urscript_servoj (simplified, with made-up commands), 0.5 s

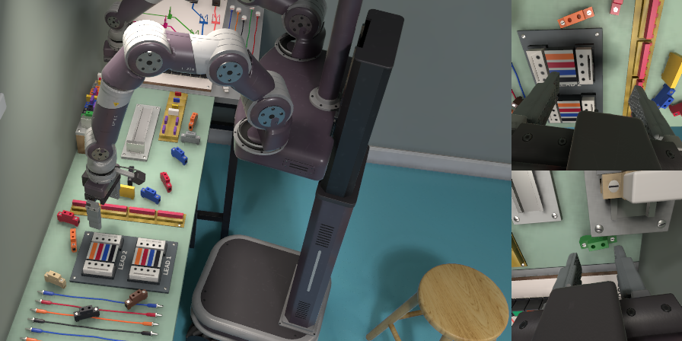R joints -2 71 17 47 0 45 -106, 587 -170 77, -1 0 -100, 95 31 -1, 45. L joints 28 40 27 97 0 15 -28, 390 365 122, 1 1 -100, 0 -100 -1, 94. Torso joints 803. Base. Camera -127 1296 1378, 12 -69 -72, -95 -28 11
right: servoj([-0.0348, 1.2403, 0.2919, 0.8238, 0.0018, 0.7900, -1.8553])
right: rq_move(132)
left: servoj([0.4913, 0.6954, 0.4788, 1.6897, -0.0061, 0.2665, -0.4851])
left: rq_move(0)
set_torso([0.803])
set_base([0.000, 0.000, 0.0000])

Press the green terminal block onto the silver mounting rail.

right: servoj([-0.0353, 1.2491, 0.2898, 0.8155, 0.0016, 0.7799, -1.8781])
left: servoj([0.4909, 0.6946, 0.4783, 1.6900, -0.0069, 0.2681, -0.4839])
set_base([0.000, 0.000, 0.0005])
